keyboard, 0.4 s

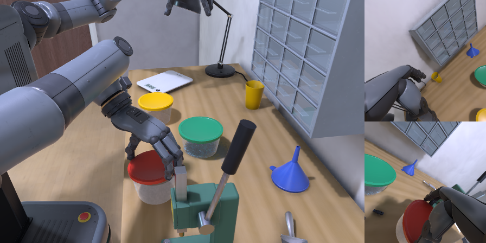R -61 409 479, 9 99 -12, 89 -13 -43, 96, tips 18 -21 117, 29 101 125, 6 101 125, -17 95 121. L 15 177 880, 0 100 0, -100 0 1, 96, tips 17 13 122, 29 -106 123, 6 -107 125, -18 -107 121. Camera 491, -1 54 84, 100 1 0

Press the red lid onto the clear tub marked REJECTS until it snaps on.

R> d5 f2 s3 x6
